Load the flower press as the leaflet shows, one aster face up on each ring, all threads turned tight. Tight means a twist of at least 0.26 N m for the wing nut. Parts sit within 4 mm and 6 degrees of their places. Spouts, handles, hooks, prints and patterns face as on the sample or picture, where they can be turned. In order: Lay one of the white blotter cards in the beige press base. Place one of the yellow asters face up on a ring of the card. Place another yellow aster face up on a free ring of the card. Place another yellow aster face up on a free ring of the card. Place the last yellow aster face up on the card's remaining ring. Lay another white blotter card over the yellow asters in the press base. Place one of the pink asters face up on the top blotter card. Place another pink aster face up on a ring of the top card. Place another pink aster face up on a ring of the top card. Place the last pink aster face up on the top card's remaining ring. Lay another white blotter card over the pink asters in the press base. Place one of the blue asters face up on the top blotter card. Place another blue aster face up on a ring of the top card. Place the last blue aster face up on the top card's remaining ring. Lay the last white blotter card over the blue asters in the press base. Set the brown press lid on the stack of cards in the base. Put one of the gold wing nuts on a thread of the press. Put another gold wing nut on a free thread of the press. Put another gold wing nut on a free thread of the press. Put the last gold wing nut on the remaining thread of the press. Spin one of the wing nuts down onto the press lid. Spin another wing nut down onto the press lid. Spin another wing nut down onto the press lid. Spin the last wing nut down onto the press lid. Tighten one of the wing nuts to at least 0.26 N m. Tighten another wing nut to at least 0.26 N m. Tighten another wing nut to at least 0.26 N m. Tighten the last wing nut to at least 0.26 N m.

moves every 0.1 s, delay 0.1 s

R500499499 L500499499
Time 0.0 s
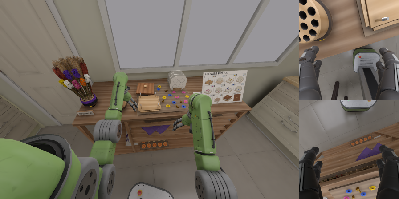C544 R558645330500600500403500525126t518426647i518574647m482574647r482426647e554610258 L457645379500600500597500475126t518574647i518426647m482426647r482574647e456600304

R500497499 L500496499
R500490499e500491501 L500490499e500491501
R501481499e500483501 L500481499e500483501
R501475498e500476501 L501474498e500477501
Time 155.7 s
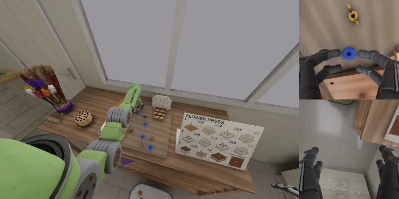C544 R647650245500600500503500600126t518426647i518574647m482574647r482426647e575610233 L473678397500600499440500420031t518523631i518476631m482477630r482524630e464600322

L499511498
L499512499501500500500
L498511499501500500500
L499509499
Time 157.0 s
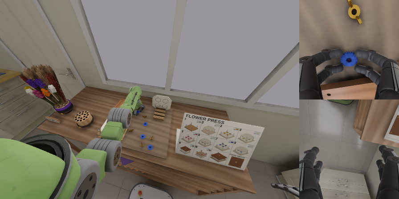C544 R647650245500600500503500600126t518426647i518574647m482574647r482426647e575610233 L473685397500600500439500421021t518518631i518481631m482481630r482519630e464602323

Lt500501500i500502500m500502500r500498500
Li500502499
Lt500500499i500503499m500502500r500498500
Lt500499499m500502499r500498499
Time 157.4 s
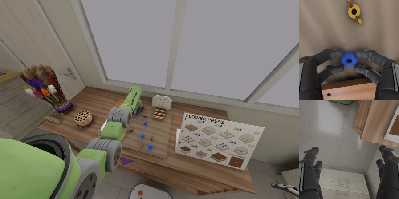C544 R647650245500600500503500600126t518426647i518574647m482574647r482426647e575610233 L473685397500600500439500421021t518519631i518482630m482482630r482518630e464602323

L499497499
L498495498
L495491496500499500500m500501500
L490486493500497500500i500501500r500499500
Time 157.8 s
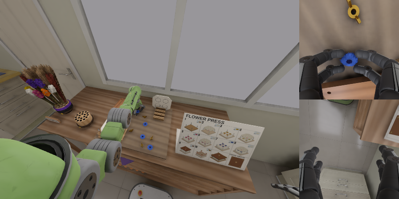C544 R647650245500600500503500600126t518426647i518574647m482574647r482426647e575610233 L473684397500600500439500421019t518518630i518484630m482483630r482517629e464602323

L483478488500495500500i500501500m500501500
L476472484500493500500t500499500
L470467481500492500500i500501500m500502500r500499500
L467466479499492500500m500501500
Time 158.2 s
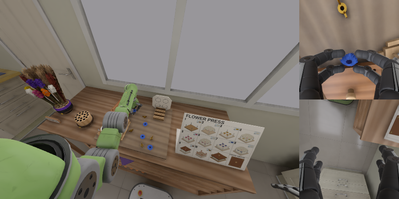C544 R647650245500600500503500600126t518426647i518574647m482574647r482426647e575610233 L465674392500600501446501416017t518518630i518485630m482484630r482516630e461602316

L464469477499491500500i500501500m500501500r500499500
L462475476499491500500i500499500
L459485475499491500500m500499500
L457495474499491500500r500501500
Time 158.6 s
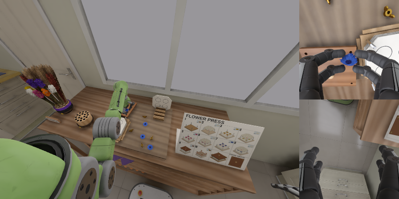C544 R647650245500600500503500600126t518426647i518574647m482574647r482426647e575610233 L453663385500600501455501411016t518517630i518485630m482485630r482516629e455599307

L456503472499491500500t500500501r500501501
L456507472499491500500
L460509474500492500500
L466509479500494500500
